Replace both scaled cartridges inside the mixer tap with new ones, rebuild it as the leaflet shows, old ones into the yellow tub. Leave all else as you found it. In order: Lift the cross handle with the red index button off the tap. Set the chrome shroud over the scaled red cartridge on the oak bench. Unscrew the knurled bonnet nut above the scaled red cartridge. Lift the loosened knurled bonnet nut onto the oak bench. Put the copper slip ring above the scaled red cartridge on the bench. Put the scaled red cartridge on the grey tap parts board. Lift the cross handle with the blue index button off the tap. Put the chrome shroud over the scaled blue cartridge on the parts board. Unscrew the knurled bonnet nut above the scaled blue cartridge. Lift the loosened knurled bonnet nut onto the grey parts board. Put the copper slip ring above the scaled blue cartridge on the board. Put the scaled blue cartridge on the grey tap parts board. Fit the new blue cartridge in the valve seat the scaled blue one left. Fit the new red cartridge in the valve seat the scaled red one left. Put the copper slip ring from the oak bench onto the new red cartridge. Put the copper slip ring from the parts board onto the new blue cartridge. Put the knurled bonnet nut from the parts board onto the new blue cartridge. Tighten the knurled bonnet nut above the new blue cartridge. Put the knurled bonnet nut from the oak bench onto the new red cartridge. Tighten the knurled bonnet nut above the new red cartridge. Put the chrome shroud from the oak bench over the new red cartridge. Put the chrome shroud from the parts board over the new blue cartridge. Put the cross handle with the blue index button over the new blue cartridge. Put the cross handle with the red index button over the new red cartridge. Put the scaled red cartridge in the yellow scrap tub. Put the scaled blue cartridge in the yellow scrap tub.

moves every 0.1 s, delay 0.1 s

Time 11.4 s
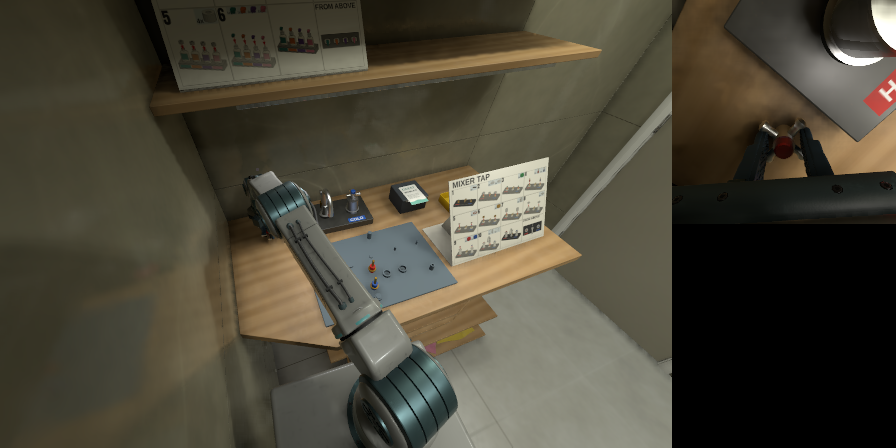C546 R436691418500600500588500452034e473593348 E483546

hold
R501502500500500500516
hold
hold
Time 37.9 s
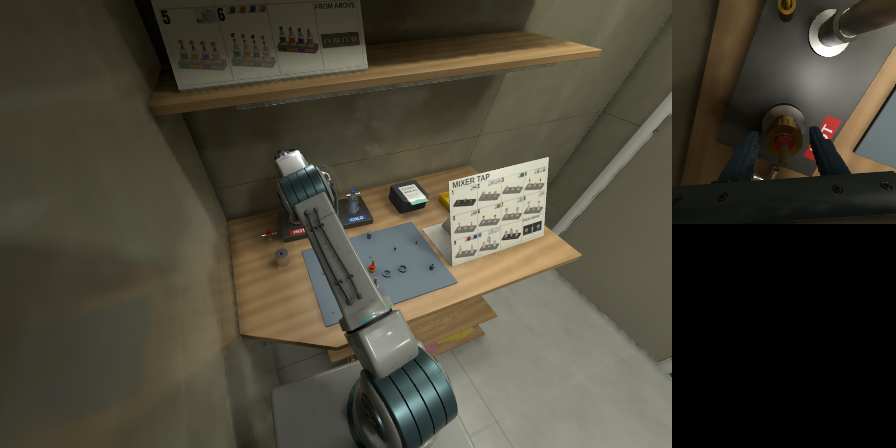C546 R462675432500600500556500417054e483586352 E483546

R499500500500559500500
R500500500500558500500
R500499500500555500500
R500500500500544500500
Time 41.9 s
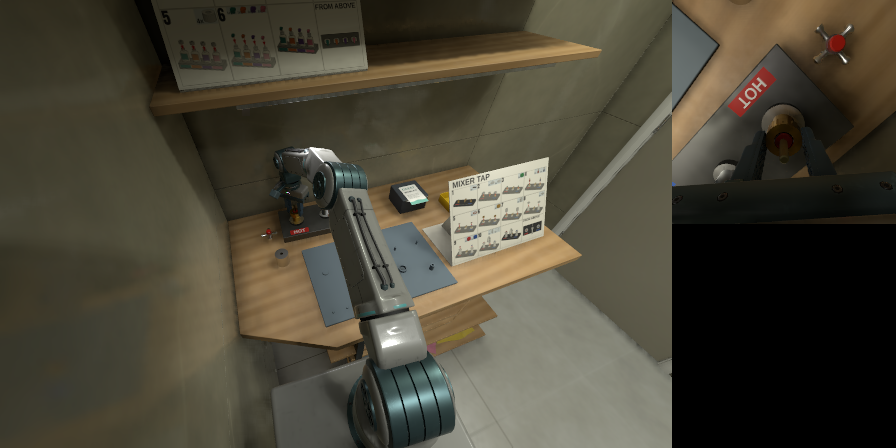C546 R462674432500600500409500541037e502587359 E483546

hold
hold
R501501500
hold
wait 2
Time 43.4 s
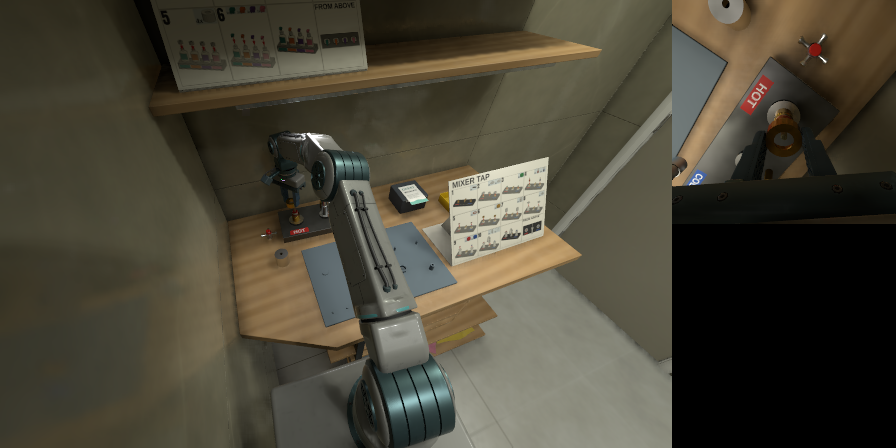C546 R459659427500600500423500564037e499574353 E483546

R476511471500561500500
R477515473500563500500
R479519476499563500500
R480521477499563500500
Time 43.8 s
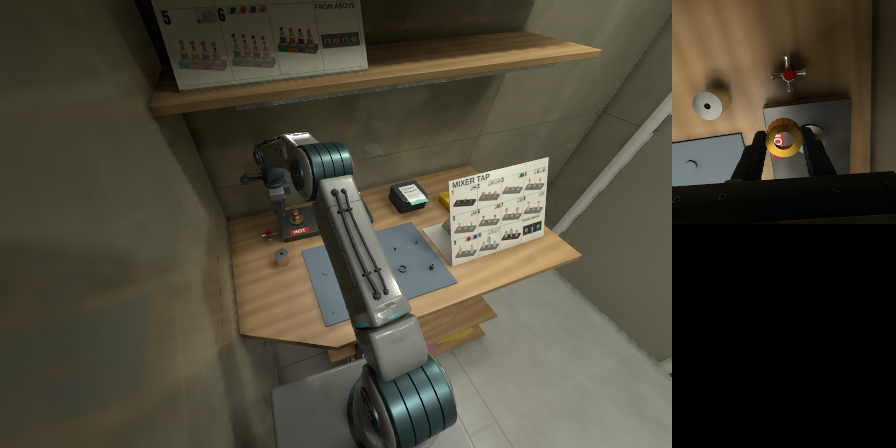C546 R449663416500600500496500600037e489569346 E483546

R481524478499563500500
R481526479500562499500
R481529479500558499500
R483530481500551500500
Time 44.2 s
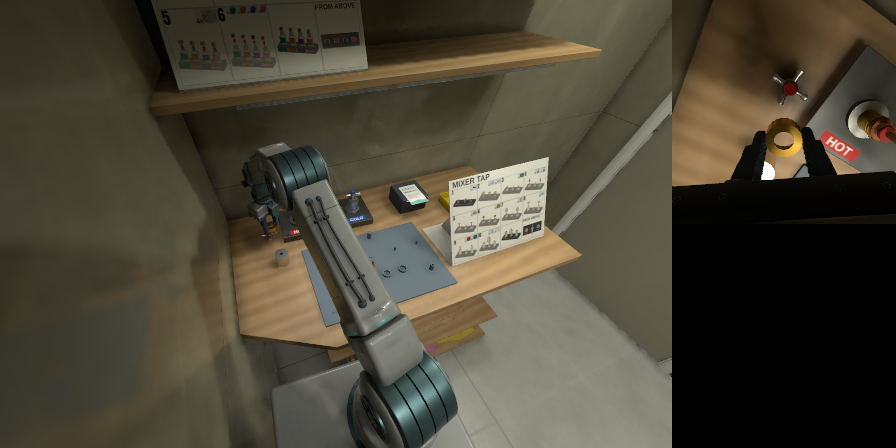C546 R441673407500600500573500568037e478571341 E483546

R489529485500536500500
R494526492500521500500
R498525497500509500500
R500525499
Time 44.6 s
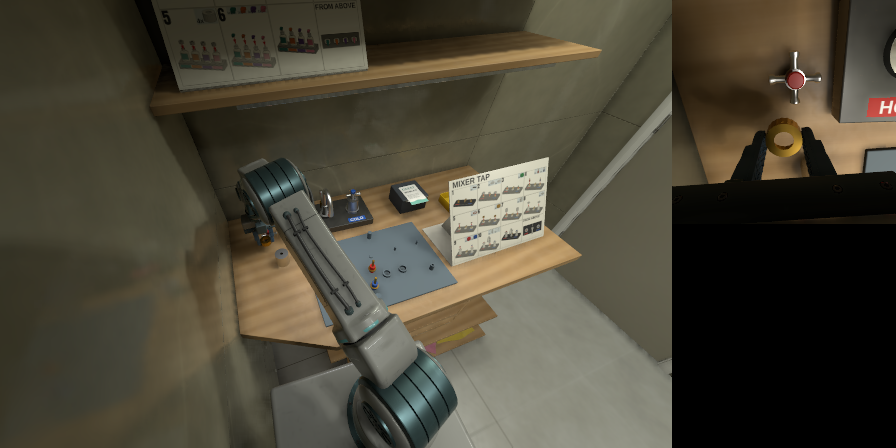C546 R437685402501600500596500530037e472576340 E483546

R500521500
R500514500
R500506500
R501503500
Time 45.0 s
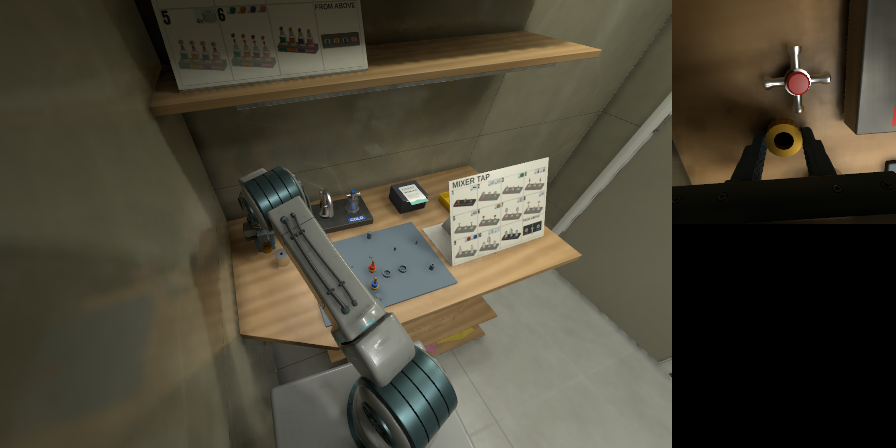C546 R437692402500600500596500529037e471580341 E483546

hold
hold
R501503500500501500517
hold
R500503500500500500500
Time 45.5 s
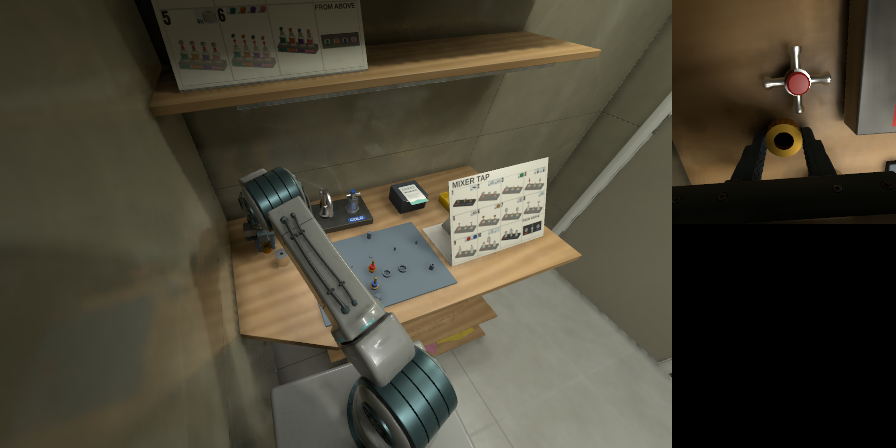C546 R437692402500600500596500528053e471580341 E483546

R500500500
R500492500
R500481500
R501471501
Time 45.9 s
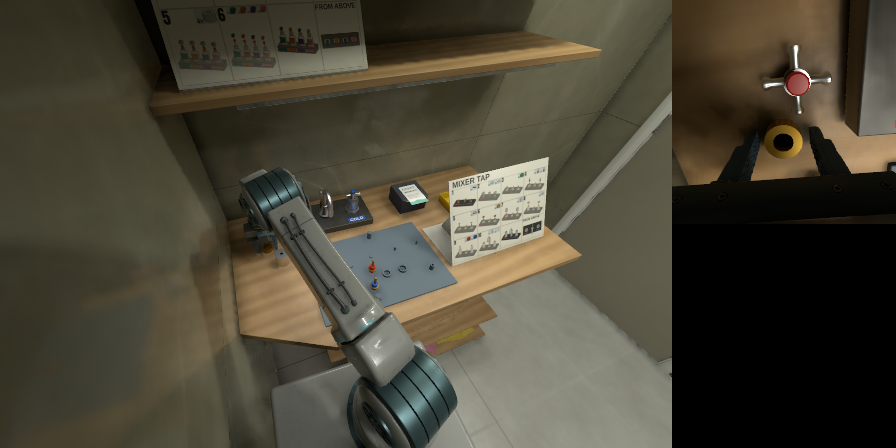C546 R437691402500600500596500528054e472578341 E483546

R502470503
R508469510500500500486
R515464520
R524458530
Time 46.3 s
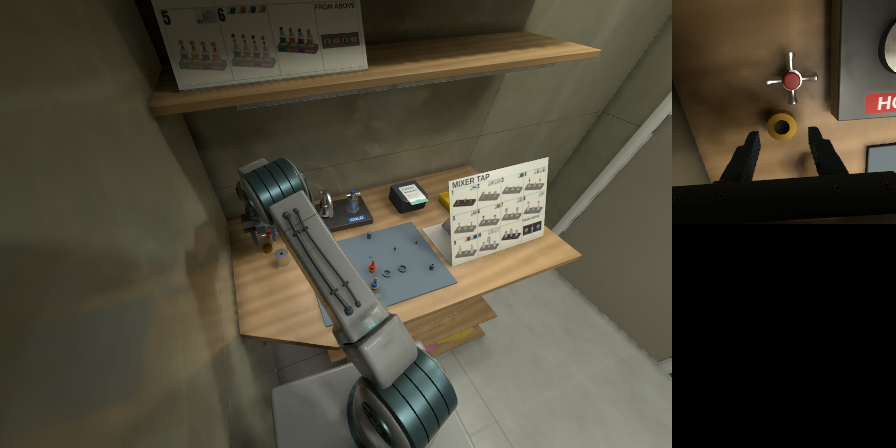C546 R439679405500600500596500528040e476572340 E483546

R531455537
R537462541
R541473545
R538489542
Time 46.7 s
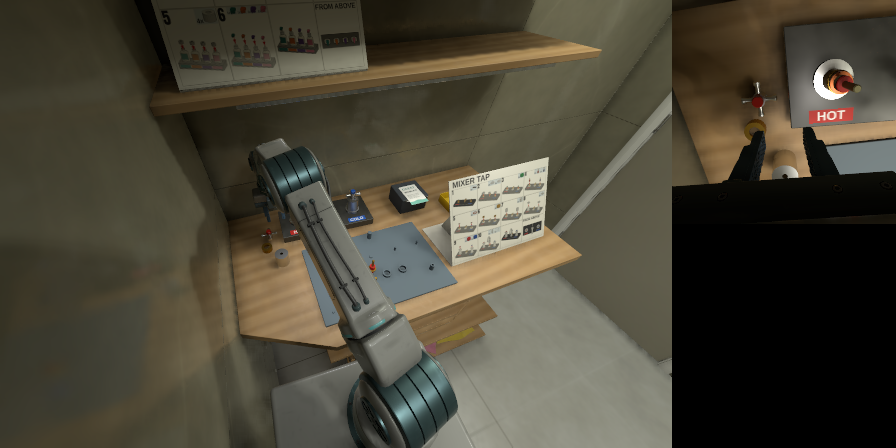C546 R452662420500600500596500528040e485572346 E483546

R529504534
R517518521
R507529509
R502532502
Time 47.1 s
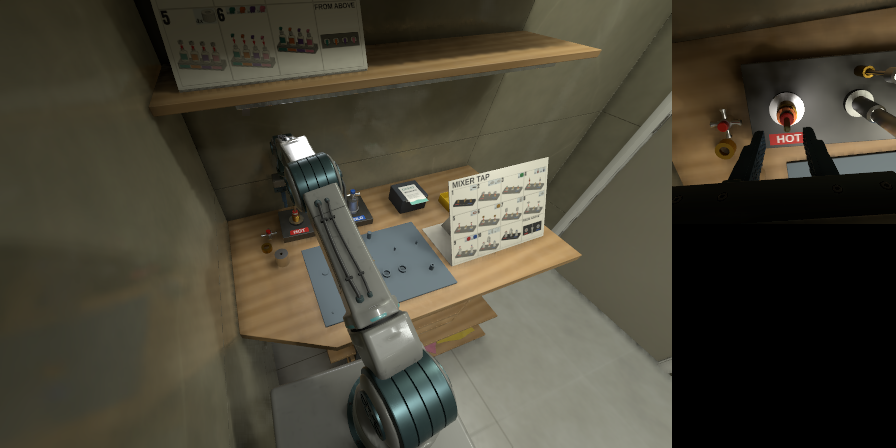C546 R462665431500600500596500528040e489581352 E483546

R500527500
R500516500
R500507500
hold
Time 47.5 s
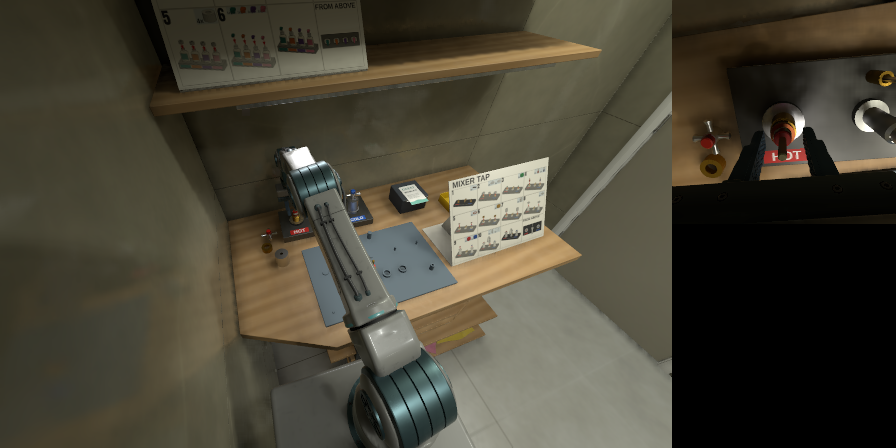C546 R462674432500600500596500528040e489584354 E483546

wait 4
R500499500
hold
hold
hold
R500501500
R500502500
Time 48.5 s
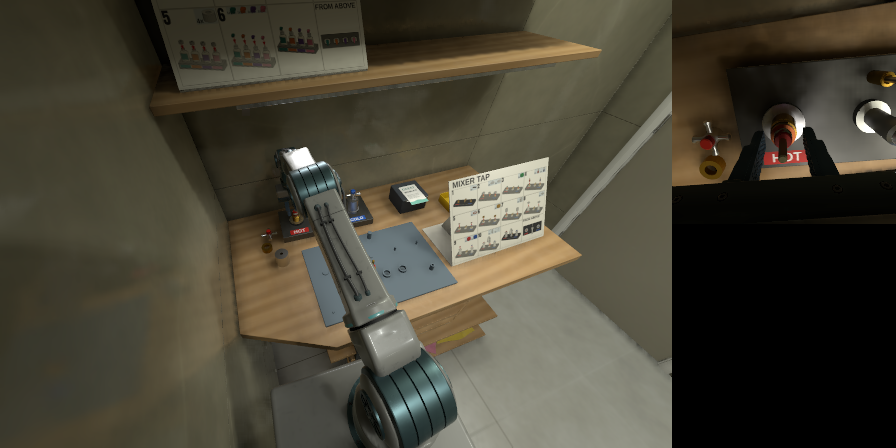C546 R462674432500600500596500528040e489584354 E483546

hold
hold
R500500500500500500497
hold
